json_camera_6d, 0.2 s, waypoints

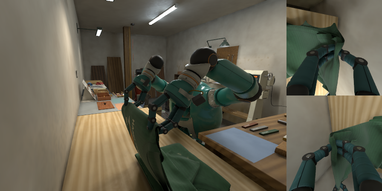R -64 39 610, -54 82 -18, 74 56 37, 4, tips 0 -11 145, 12 9 146, -12 10 146. L 34 87 379, -59 80 -6, -72 -56 -41, 3, tips 0 15 146, 12 -5 147, -12 -6 146. Base. Camera 474, 0 -98 -21
{"right": {"position": [-0.064, 0.039, 0.610], "rotation": [-0.401, -0.067, 0.914, 0.741, 0.563, 0.366], "gripper": 0.004, "thumb": [0.000, -0.011, 0.145], "index": [0.012, 0.009, 0.146], "middle": [-0.012, 0.010, 0.146]}, "left": {"position": [0.034, 0.087, 0.379], "rotation": [0.368, 0.199, -0.908, -0.718, -0.560, -0.414], "gripper": 0.003, "thumb": [0.000, 0.015, 0.146], "index": [0.012, -0.005, 0.147], "middle": [-0.012, -0.006, 0.146]}, "base": [0.000, 0.000, 0.000]}

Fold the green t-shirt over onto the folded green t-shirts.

{"right": {"position": [-0.071, 0.046, 0.609], "rotation": [-0.400, -0.077, 0.913, 0.749, 0.547, 0.374], "gripper": 0.000, "thumb": [0.000, 0.012, 0.132], "index": [0.012, -0.009, 0.137], "middle": [-0.012, -0.009, 0.137]}, "left": {"position": [0.027, 0.094, 0.378], "rotation": [0.368, 0.197, -0.909, -0.732, -0.542, -0.413], "gripper": 0.000, "thumb": [0.000, -0.011, 0.131], "index": [0.012, 0.017, 0.135], "middle": [-0.012, 0.012, 0.136]}, "base": [0.000, 0.000, 0.000]}
